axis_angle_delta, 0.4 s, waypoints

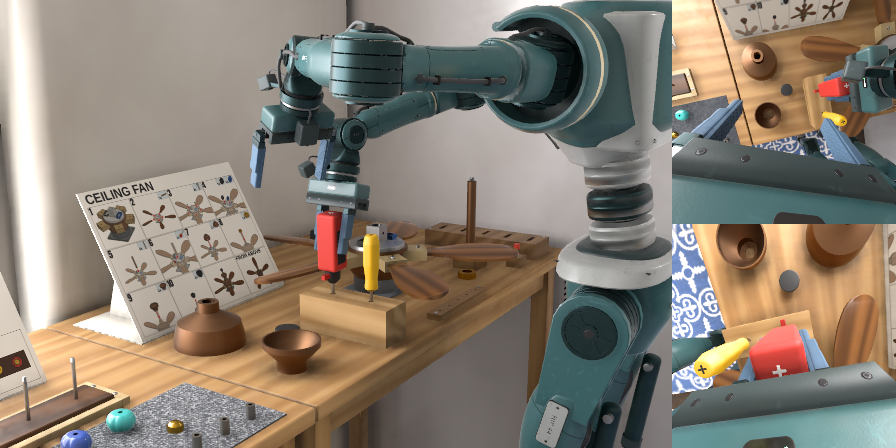R 466 149 943, 0 26 -96, 100 -1 0, 42. L 446 297 1102, 31 -15 -94, -42 -91 0, 110. Base. Camera -422 1430 1358, 55 -80 -23, -83 -56 -1

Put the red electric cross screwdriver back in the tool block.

right position: -0.1 -0.1 0.0; gripper: 5.8
left position: 0.0 0.0 0.0; gripper: 11.0
base: 0.0 0.0 0.0
